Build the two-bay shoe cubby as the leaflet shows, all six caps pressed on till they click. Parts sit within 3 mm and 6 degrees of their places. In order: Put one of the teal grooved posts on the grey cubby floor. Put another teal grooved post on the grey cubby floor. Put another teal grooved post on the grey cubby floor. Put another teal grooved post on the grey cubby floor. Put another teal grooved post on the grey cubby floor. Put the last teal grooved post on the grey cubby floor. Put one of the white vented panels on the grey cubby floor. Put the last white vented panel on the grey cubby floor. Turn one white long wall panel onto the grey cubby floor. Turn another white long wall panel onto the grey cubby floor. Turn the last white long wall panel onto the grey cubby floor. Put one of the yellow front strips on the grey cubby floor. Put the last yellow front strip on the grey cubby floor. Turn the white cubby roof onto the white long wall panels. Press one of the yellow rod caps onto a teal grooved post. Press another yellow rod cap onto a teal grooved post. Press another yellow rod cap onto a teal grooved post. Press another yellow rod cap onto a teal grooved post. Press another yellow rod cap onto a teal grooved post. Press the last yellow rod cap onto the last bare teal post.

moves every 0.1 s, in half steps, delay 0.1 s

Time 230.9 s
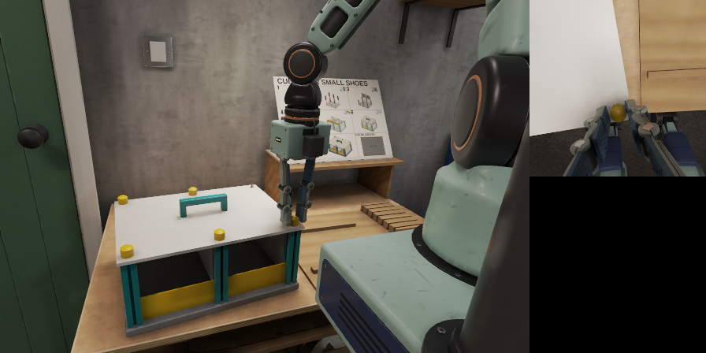C519 R518566397500600501587500550035e569429372

hold
R500500500
R501488502
R503464503
R524462514
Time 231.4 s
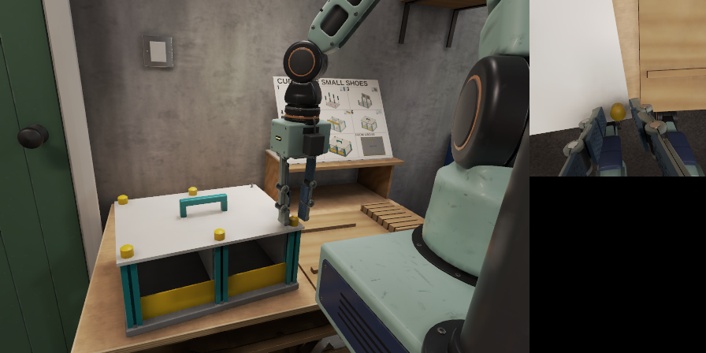C519 R518564398500600500586500550035e570427369

R556482534
R578504552e550510501
R585514557e554518513
R587518556
R587522553
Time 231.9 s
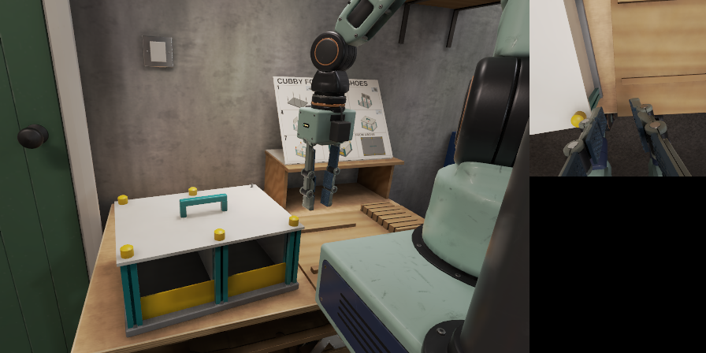C519 R538562410499600500586501550035e583429369

R587524556
R587524556
R587524556e549532519
R585526554e551534518
R587528556e546536519
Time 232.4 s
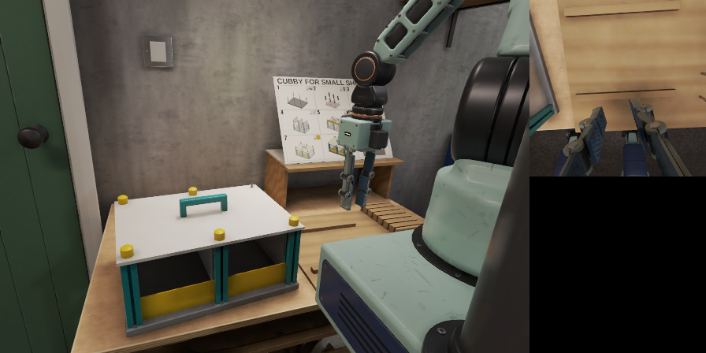C519 R562569425500600500586501550035e597438374

R582526554e542536517
R582526554e542540517
R588528555e542542517
R584528556e539544517
R587528556e538548518
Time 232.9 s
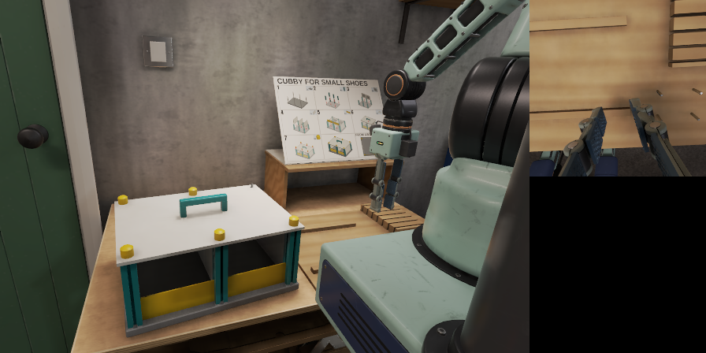C519 R583576438500600499586501550035e609449379

R584530556e535550518
R584530553e532552518
R582530554e529554517
R584530556e526558520
R584530556e523560522
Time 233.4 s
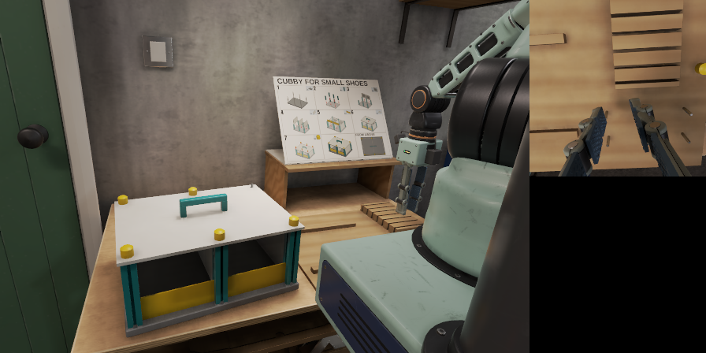C519 R609585455500600499586500550035e619465384

R582530554e519564523
R581532553e515568524
R578532552e509570526
R566526544e502560524
R551520534e499550518
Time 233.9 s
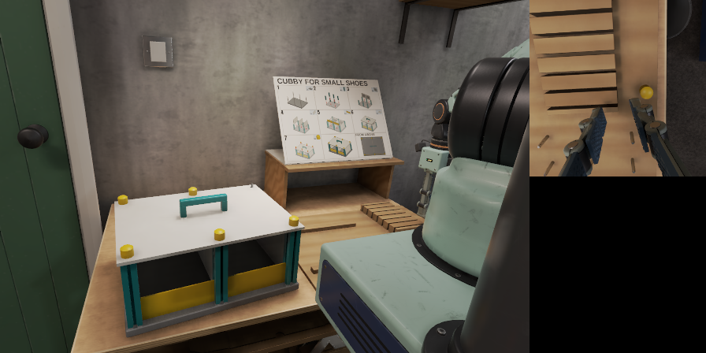C519 R629592467500600499586501550035e622484391

R530514522
R512506511
hold
hold
hold
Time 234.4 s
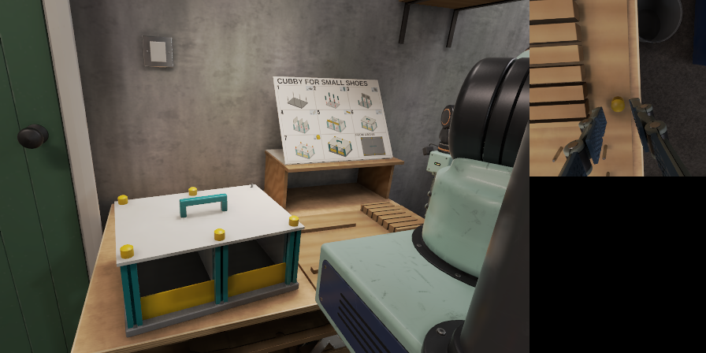C519 R635595471500600500586500551035e622489392

R501514502
R501530502
R500538500
R500532500
R500520500
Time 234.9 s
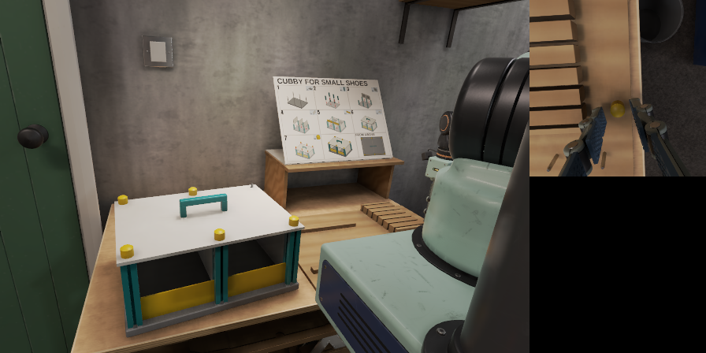C519 R635602471500600500586500551035e622493394

hold
hold
R500498500500500500464
hold
hold
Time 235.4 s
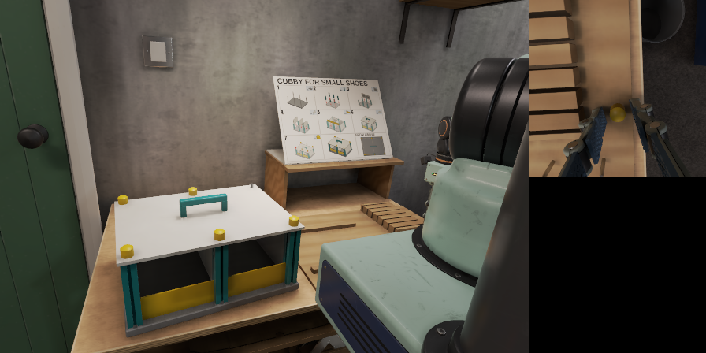C519 R635602471501600500586500551029e622494394

hold
hold
hold
R500496500
R497474500
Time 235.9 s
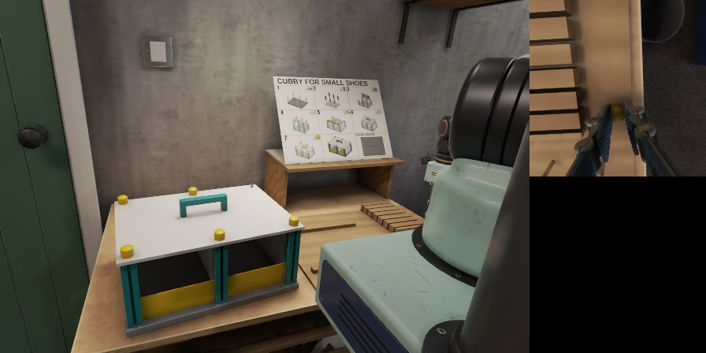C519 R635602471501600500586500551018e622493394

R492448499
R469428494
R446424490
R425428486e485428484
R409440483e480436488
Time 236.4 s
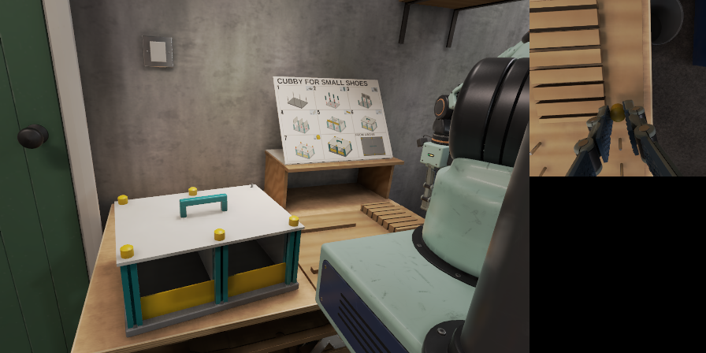C519 R624585469501600501586499550018e620477390

R402452484e474444493
R399458484e469448497
R395464482e466454499
R395468482e464458501
R392472482e461462503
